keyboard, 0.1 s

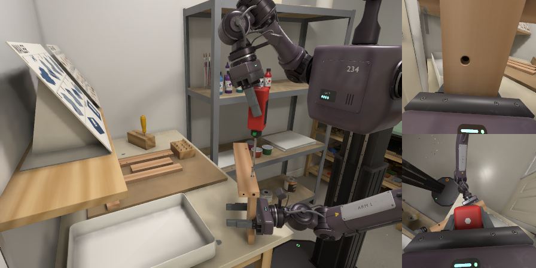R 150 152 574, 34 93 -16, -48 2 -88, 42. L 87 487 570, -100 3 8, 8 -1 100, 59. Base. Camera 574, 0 36 93, 100 1 0

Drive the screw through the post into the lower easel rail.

R> f1 x10 L> x10
